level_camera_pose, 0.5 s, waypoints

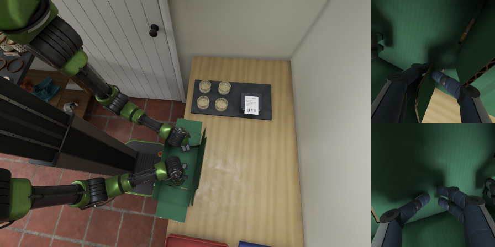R -102 1058 109, 14 94 32, 12 -34 93, 11, tips 0 -14 144, 12 14 146, -12 14 146. L -76 1048 245, 20 94 -28, -6 29 95, 0, tips 0 6 144, 12 -9 147, -12 -9 146. Base. Camera 1881, -8 93 35, 100 9 0
R474764277514594532512466593011t500500500i500500500m500500500 L481762311520594472494529595000t500500500i500500500m500500500 B500500500

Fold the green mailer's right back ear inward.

R473768277514594533512466593042t500470505 L480769311519594472493529595000t500490496i500513494m500513495
